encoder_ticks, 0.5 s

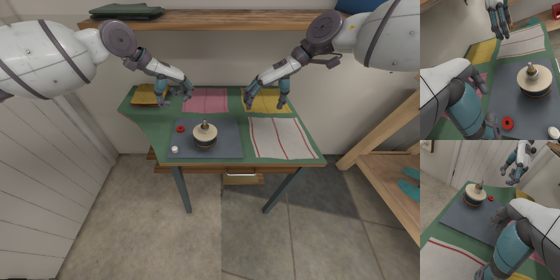R joints -33 128 63 96 -46 56 122, 744 -207 896, -1 0 -100, 9 100 0, 96, tips 21 -1 153, 34 116 155, 9 116 155. L joints 120 52 -79 104 97 -60 -9, 748 127 898, -5 -3 -100, -50 87 0, 26, tips 24 -26 133, 25 -90 135, 9 -54 93. Torso joints 289. Base. Head 0 48. Camera 254 0 1237, 67 0 -74, 0 -100 0
1675,3500,2760,3140,1519,2684,3434,96,21,-1,153,34,116,155,9,116,155,3409,2639,1147,3232,3148,1361,1944,26,24,-26,133,25,-90,135,9,-54,93,289,0,0,2048,2049,2594

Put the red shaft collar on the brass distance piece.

1675,3500,2760,3140,1519,2684,3435,96,21,-1,153,34,116,155,9,117,155,3357,2639,1114,3216,3113,1418,1910,28,24,-25,133,25,-92,135,9,-54,93,289,0,0,2048,2047,2594
